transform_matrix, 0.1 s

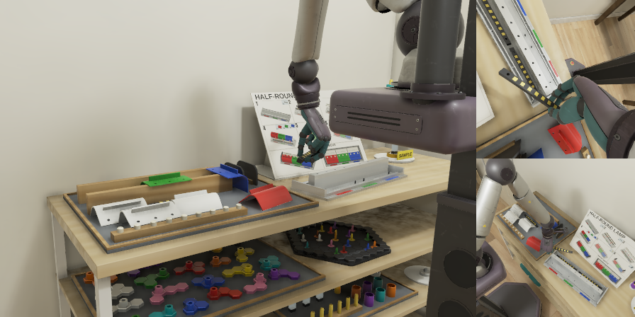R 452 -58 112, 38 24 -89, -73 -51 -45, 9, tips 15 34 124, 24 59 125, 6 58 125, -10 43 56, -22 42 51. Base. Camera -451 745 369, 82 -53 -22, -54 -84 1
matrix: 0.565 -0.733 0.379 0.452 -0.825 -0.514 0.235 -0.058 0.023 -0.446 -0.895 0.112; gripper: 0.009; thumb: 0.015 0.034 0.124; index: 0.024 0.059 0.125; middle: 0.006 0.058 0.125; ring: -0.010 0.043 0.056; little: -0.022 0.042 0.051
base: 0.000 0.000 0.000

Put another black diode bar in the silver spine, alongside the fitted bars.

matrix: 0.290 -0.836 0.465 0.422 -0.957 -0.267 0.117 -0.103 0.026 -0.479 -0.877 0.108; gripper: 0.000; thumb: 0.017 0.052 0.118; index: 0.022 0.050 0.122; middle: 0.005 0.050 0.121; ring: -0.011 0.043 0.056
